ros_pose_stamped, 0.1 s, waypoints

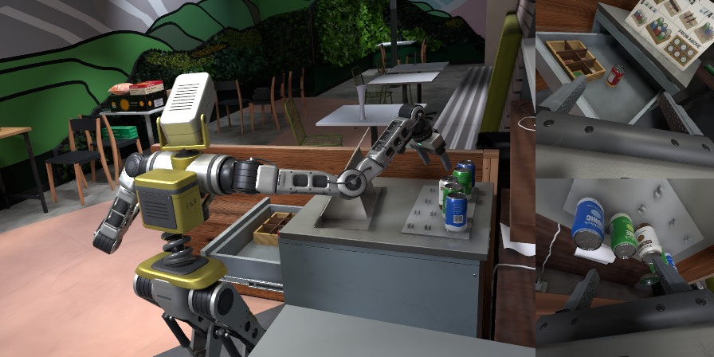R 483 -660 464, 43 -27 -86, 53 85 0, 81. L 337 230 321, 60 -73 -33, -69 -68 25, 110. Base. Camera -1054 -1004 950, 80 52 -31, 52 -85 -10
right_pose: {position: {x: 0.4831, y: -0.6597, z: 0.4641}, orientation: {x: 0.266, y: 0.927, z: -0.072, w: 0.253}}
right_gripper: {position: 0.0813}
left_pose: {position: {x: 0.3366, y: 0.2305, z: 0.3211}, orientation: {x: 0.776, y: -0.246, z: 0.487, w: 0.316}}
left_gripper: {position: 0.1100}
base: {forward: 0.0000, left: 0.0000, turn_left: 0.000}

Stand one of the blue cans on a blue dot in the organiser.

right_pose: {position: {x: 0.4432, y: -0.6968, z: 0.4227}, orientation: {x: 0.276, y: 0.927, z: -0.075, w: 0.244}}
left_pose: {position: {x: 0.3369, y: 0.2296, z: 0.3211}, orientation: {x: 0.776, y: -0.246, z: 0.487, w: 0.316}}
